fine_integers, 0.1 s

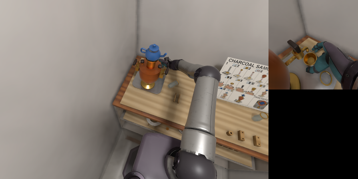R 710 261 56, -28 59 -75, 92 40 -3, 73, tips 15 3 125, 24 91 126, 6 90 125, -10 41 64, -21 39 58. Base. Camera 7 178 857, 48 18 -86, 35 -94 0
70999,26070,5612,-13714,-20716,-4816,7264,1476,278,12469,2358,9064,12551,649,9021,12509,-970,4131,6397,-2123,3916,5825,0,0,0

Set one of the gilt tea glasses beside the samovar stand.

71630,24745,7303,-13712,-20712,-4805,7249,1452,291,12472,2329,9099,12539,645,9071,12502,-969,4116,6514,-2082,3898,5857,-1,-6,1
